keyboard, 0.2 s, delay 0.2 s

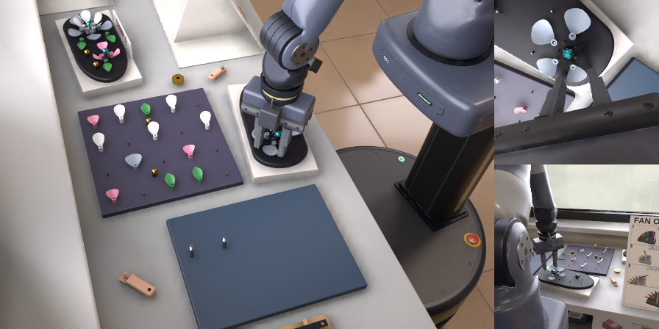R 94 757 671, -2 100 -5, 91 0 -41, 34. Base. Camera 815, 5 77 63, 100 -7 0

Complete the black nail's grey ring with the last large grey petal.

> a27 r3 s2 i1 q5 z3
